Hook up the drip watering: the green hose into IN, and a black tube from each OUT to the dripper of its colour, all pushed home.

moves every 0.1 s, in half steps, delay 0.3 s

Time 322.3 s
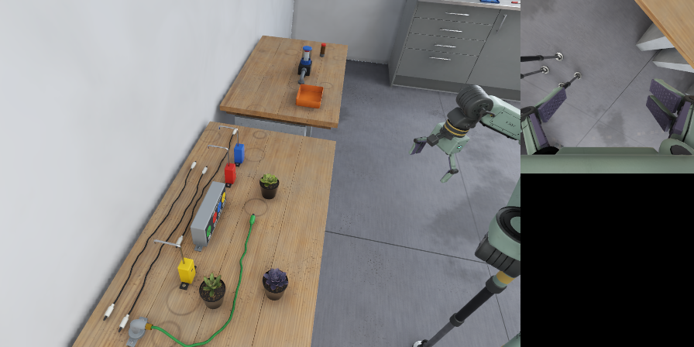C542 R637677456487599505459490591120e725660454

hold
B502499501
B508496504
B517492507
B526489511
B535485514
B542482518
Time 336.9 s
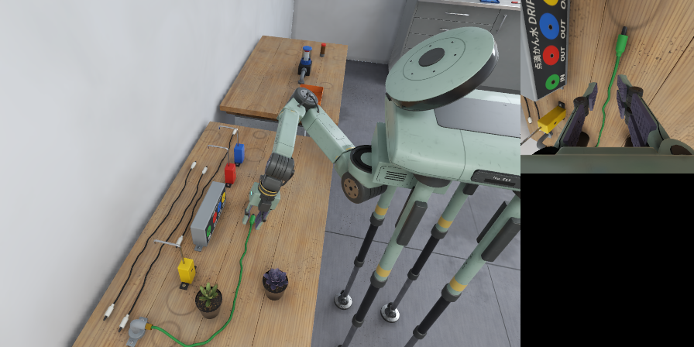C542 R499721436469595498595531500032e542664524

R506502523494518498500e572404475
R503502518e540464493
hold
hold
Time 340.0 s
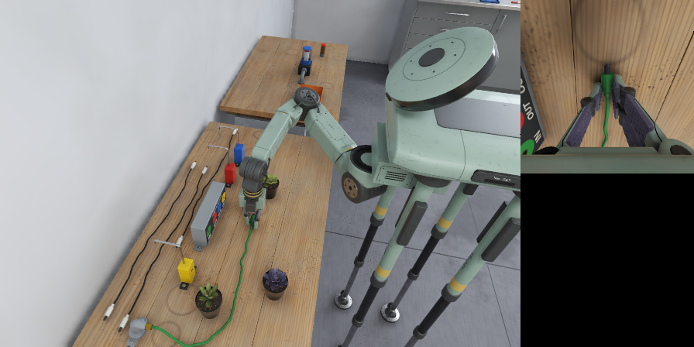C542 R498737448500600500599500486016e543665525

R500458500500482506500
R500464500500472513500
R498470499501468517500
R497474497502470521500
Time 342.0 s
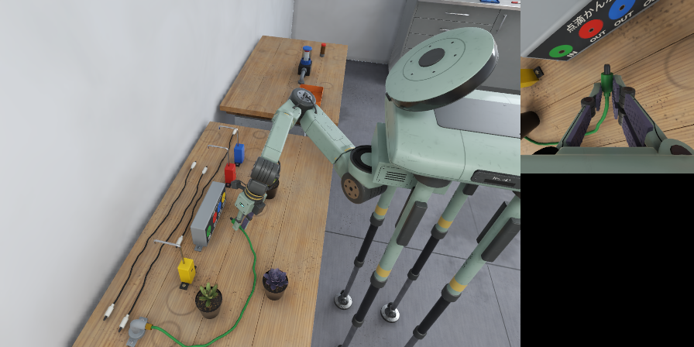C542 R486727433467594498556521580016e536663520

R481506478523472507500e458508465
R481506478522472504500e466492461
R485504481518476503500e475488465
R487504486512482501500
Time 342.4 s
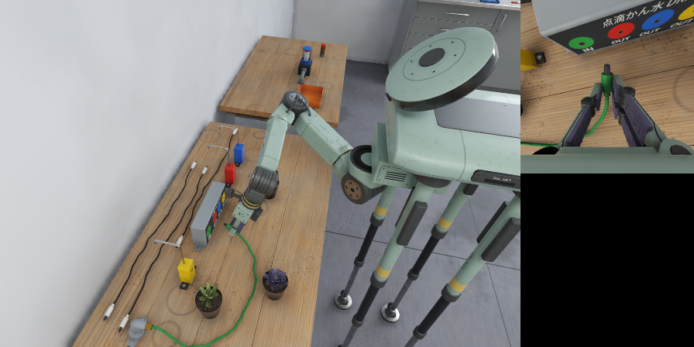C542 R482728429462592506536509593016e528664513

R494502492
hold
R500500500500500500500
hold
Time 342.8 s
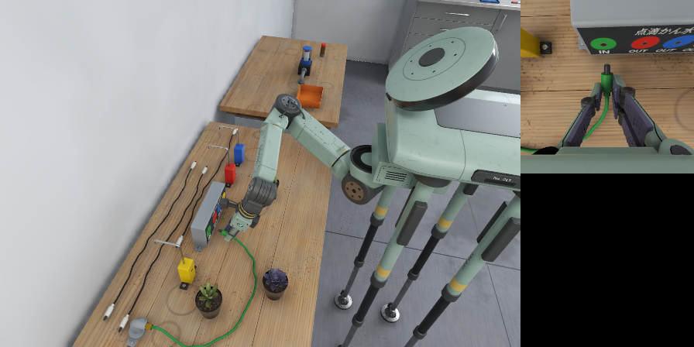C542 R480729426460591509523500597016e524662508

R500500500499500498500
R496500501491498487500
R489500503485498475500
R486498506480498467500
R486498504479498467500
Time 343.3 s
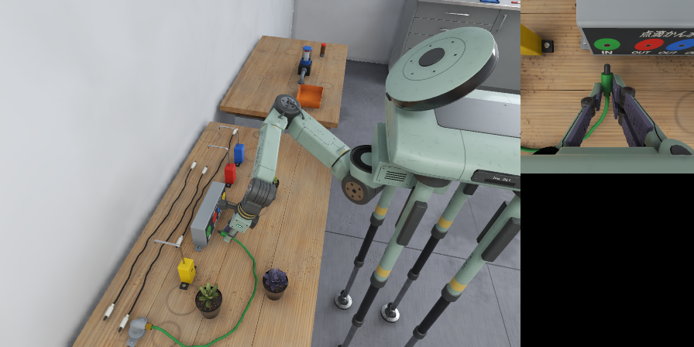C542 R479729426466594505522502597016e524663509

R484496504479496465500
R484494506482496468500
R484494504489498480500
R484498504
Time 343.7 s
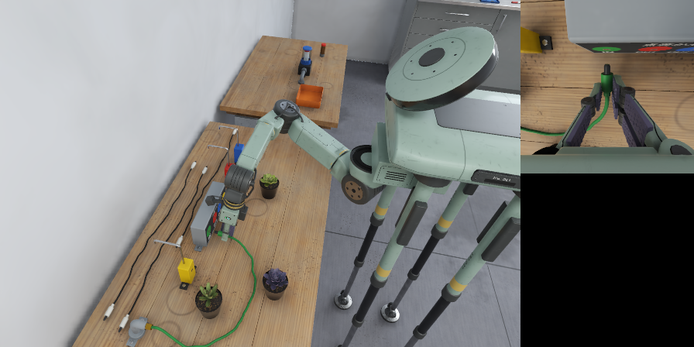C542 R476728427491599490522511597016e524672512

R487500502
R486500504
R487500502
R489500503
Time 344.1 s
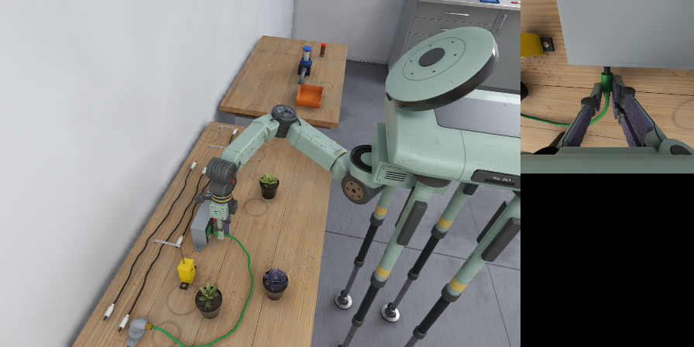C542 R473728427497599487523513597016e523675512

R491500502
R493500502
hold
hold
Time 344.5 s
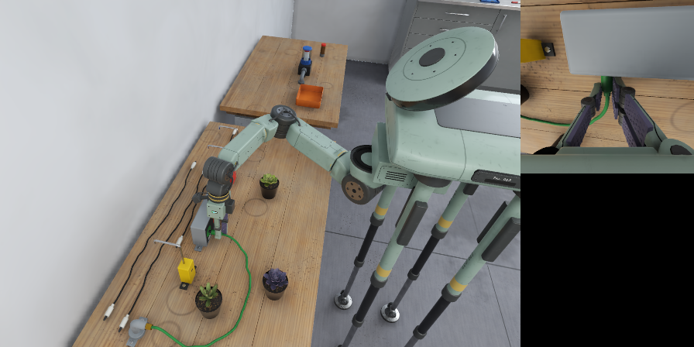C542 R471727428497599487522513597016e522675511

R489500503
R482500505
R476500505
R475500507
R469500507
R464502508
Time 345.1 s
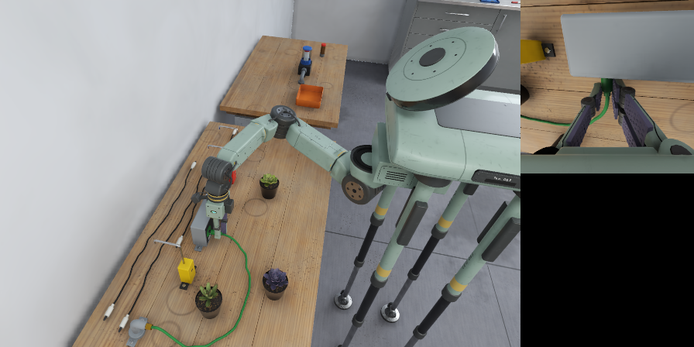C542 R471727428498599487522513597015e522675510

hold
hold
R482502505
R489502503
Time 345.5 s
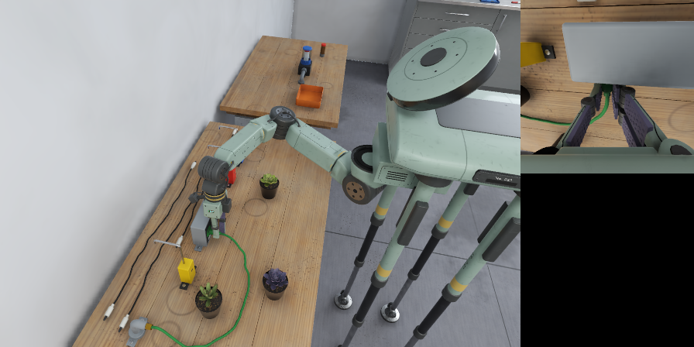C542 R469727428500599487522513597016e521675509

R498502501
R502502501
R504502501
hold
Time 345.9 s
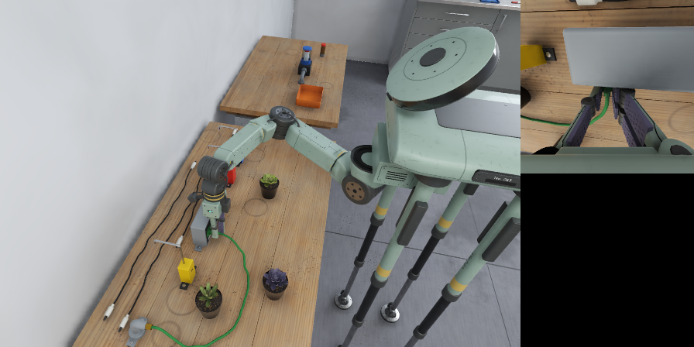C542 R469727428498599487523513597016e521675510

hold
R502496501500500500512
R502492501
R516478501
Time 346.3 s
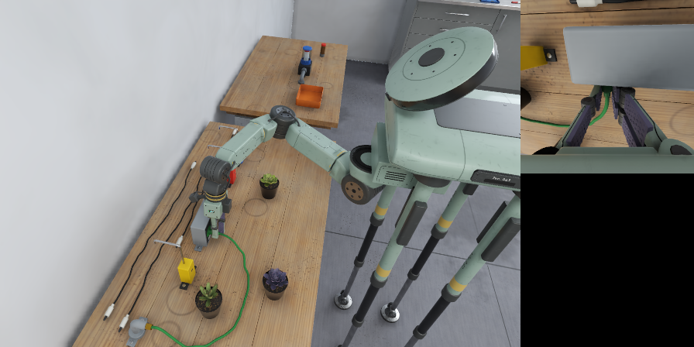C542 R469727428497599487523513596015e522675511

R534464499
R547440503500506500500e523472515
R551418511500512500500e530462517
R537406523501518502500
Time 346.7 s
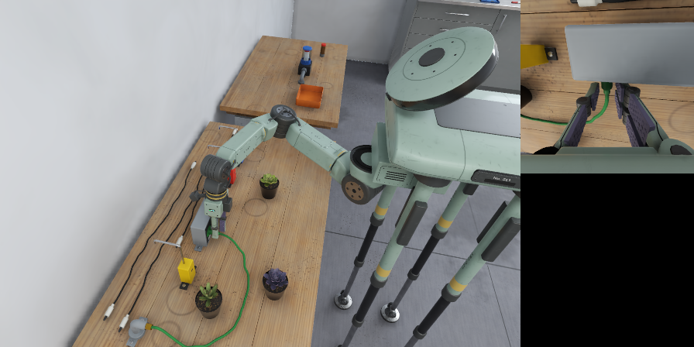C542 R472724428497599487522514596028e524672512

R523402536502522507500
R509412555502524509500
R499426573504526509500
R494444590505526512500
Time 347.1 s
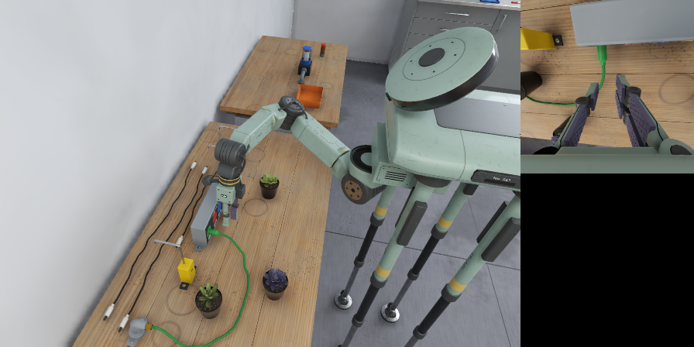C542 R481704433492599488534514593028e532663516

R494462598506526514500
R495476603506526514500e567498541
R495486603509528513500e563502535
R494494605509528513500
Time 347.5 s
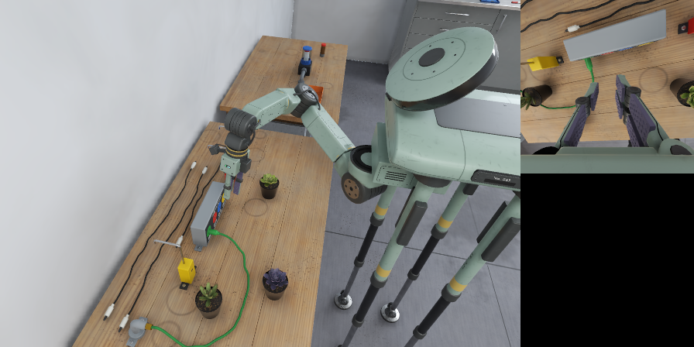C542 R480692448483598493548515587028e546657523

R494498607509528513500
R496498605507528510500
R496500607505530506500
R496500607503528503500
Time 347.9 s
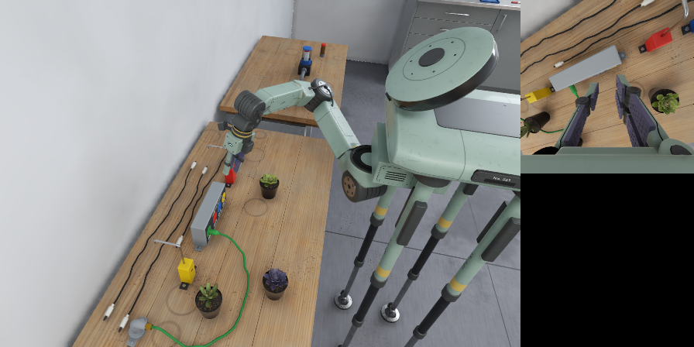C542 R479690470472596502562516576028e559658530

R495500609501530502500
R497500610499530502500
R498500608499530502500e530512511
R496500607499528502500
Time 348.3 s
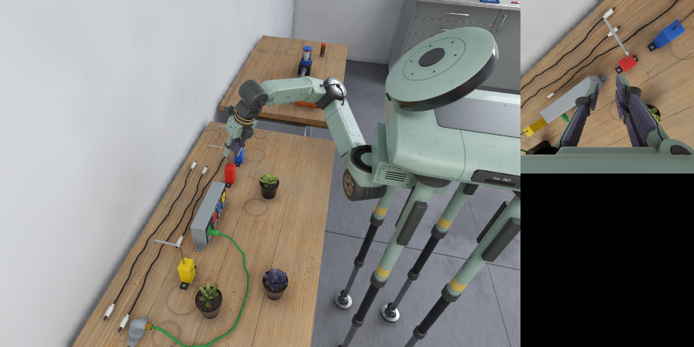C542 R478689493470595511576517562028e570659534

R496500605499528504500
R497500610501530504500
R498500606501528502500
R495500609501528502500
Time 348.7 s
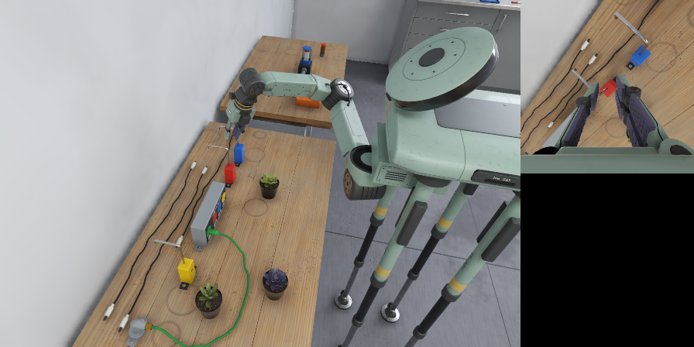C542 R477689519471594517589520541028e576661536

R495502609501528504500
R497512603501528504500
R497522603501526504500
R497542597501526504500
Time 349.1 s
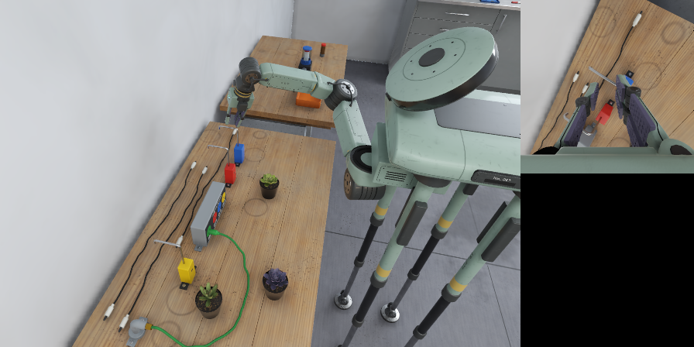C542 R477690542473594522595522522028e578662537

R495560588498526506500
R495580567498524508500
R497596547498524508500
R498606527496522507500e510562515
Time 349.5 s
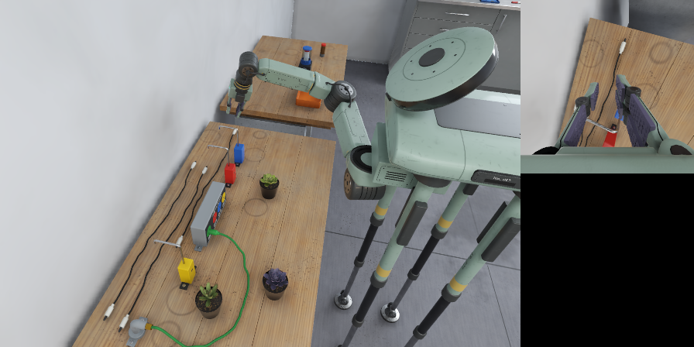C542 R477696561475593526597524506028e578666538

R499602512496520507500
R499588504496516505500
R500562500499510504500
R501534498499506502500
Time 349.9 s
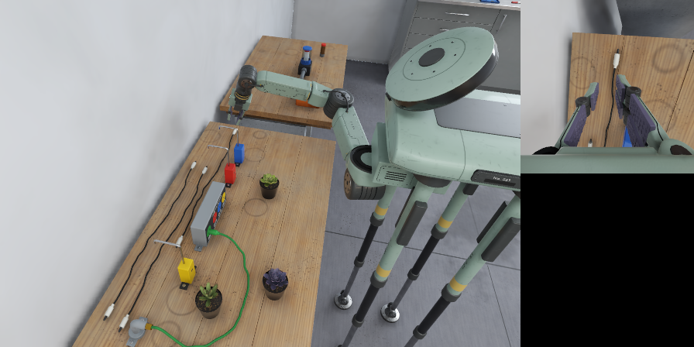C542 R476719570475593528595529486028e579678541

hold
hold
hold
R498504514492500493500
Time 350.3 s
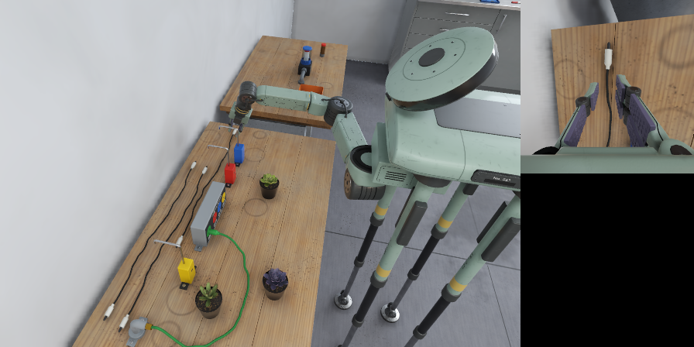C542 R476728570475593528593531481028e580683542

R496510528483500487500
R496516536477500479500
R495518538474500476500
R494522536474500476500
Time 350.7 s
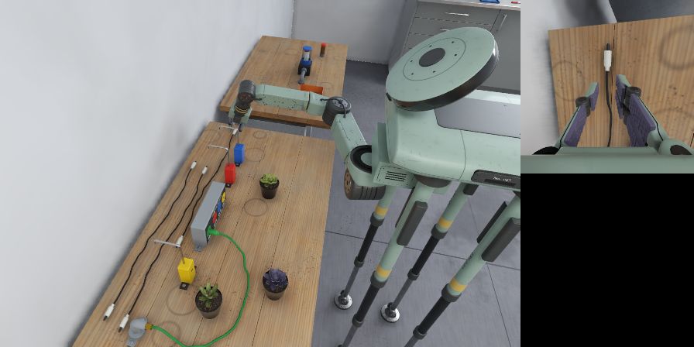C542 R476729573480595523595525479028e576683541

R495530530475500478500
R497532516484500485500
R500528506494500492500
R501516502
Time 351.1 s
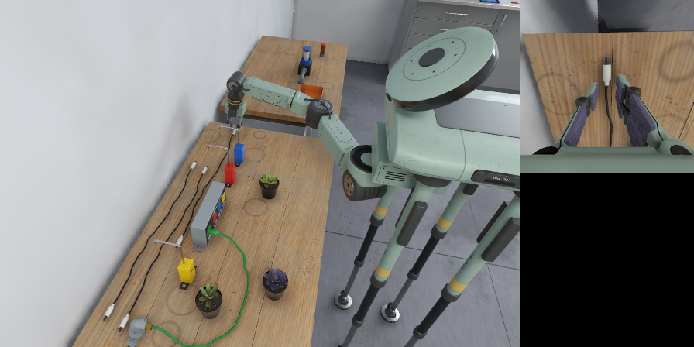C542 R474734581498600501597502477028e555684536

hold
R499500502
hold
R500500500500500500472
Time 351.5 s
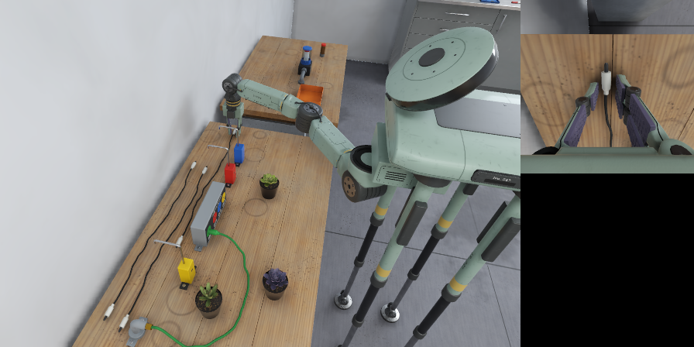C542 R475737581500600500597500477028e551685534

hold
hold
hold
hold
hold
